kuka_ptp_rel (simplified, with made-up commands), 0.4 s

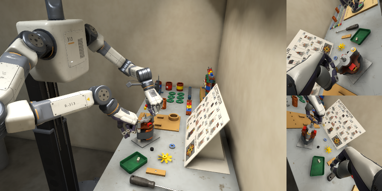R joints 34 64 -57 127 43 -57 32, 441 -202 178, -2 -1 -100, 86 50 -2, 0, tips 13 38 123, 19 48 125, 7 44 68, -10 41 61, -21 40 55. L joints 35 34 -56 109 38 -65 11, 492 66 134, 3 6 -100, -68 74 3, 0, tips 17 -37 105, 19 -57 107, 7 -44 68, -10 -40 60, -21 -39 55. Torso joints 904. Base. Camera 668 -846 644, -22 89 -39, 97 24 -1

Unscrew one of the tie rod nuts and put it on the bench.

R: PTP_REL {A1 0.02, A2 -0.02, A3 -0.01, A4 -0.10, A5 0.06, A6 0.04, A7 -0.07}
L: PTP_REL {A1 -6.26, A2 -13.36, A3 2.64, A4 0.28, A5 -31.07, A6 -26.58, A7 37.24}
L: SET_middle({middle_x 0.0, middle_y 0.0, middle_z -1.4})
L: SET_ring({ring_x 0.0, ring_y -0.4, ring_z -1.2})
L: SET_little({little_x -0.2, little_y -0.6, little_z -1.0})
